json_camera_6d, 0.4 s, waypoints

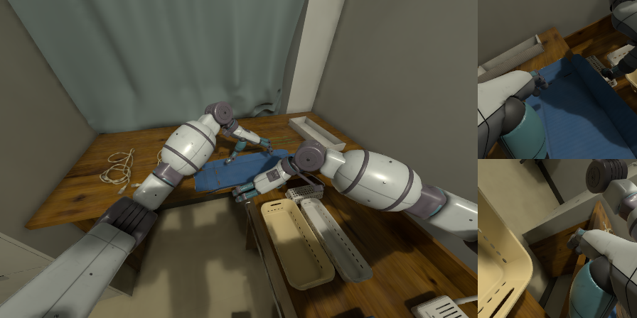R 87 131 648, -13 44 89, -94 24 -25, 119, tips 19 -44 130, 30 159 130, 5 160 131. L 50 3 726, 4 83 56, -95 20 -24, 119, tips 21 44 130, 30 -160 131, 6 -158 133. Base. Head -9 40. Camera 611, 0 -77 -64
{"right": {"position": [0.087, 0.131, 0.648], "rotation": [0.325, 0.866, -0.380, -0.937, 0.242, -0.251], "gripper": 0.119, "thumb": [0.019, -0.044, 0.130], "index": [0.030, 0.159, 0.130], "middle": [0.005, 0.160, 0.131]}, "left": {"position": [0.050, 0.003, 0.726], "rotation": [0.309, 0.518, -0.797, -0.950, 0.204, -0.236], "gripper": 0.119, "thumb": [0.021, 0.044, 0.130], "index": [0.030, -0.160, 0.131], "middle": [0.006, -0.158, 0.133]}, "base": [0.000, 0.000, 0.000], "head": [-0.148, 0.699]}

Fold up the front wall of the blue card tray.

{"right": {"position": [0.087, 0.132, 0.649], "rotation": [0.325, 0.865, -0.381, -0.937, 0.241, -0.252], "gripper": 0.119, "thumb": [0.021, -0.045, 0.130], "index": [0.030, 0.160, 0.131], "middle": [0.005, 0.160, 0.131]}, "left": {"position": [0.025, -0.054, 0.792], "rotation": [0.313, 0.607, -0.730, -0.950, 0.208, -0.234], "gripper": 0.119, "thumb": [0.022, 0.044, 0.130], "index": [0.030, -0.160, 0.131], "middle": [0.005, -0.160, 0.131]}, "base": [0.000, 0.000, 0.000], "head": [-0.148, 0.699]}
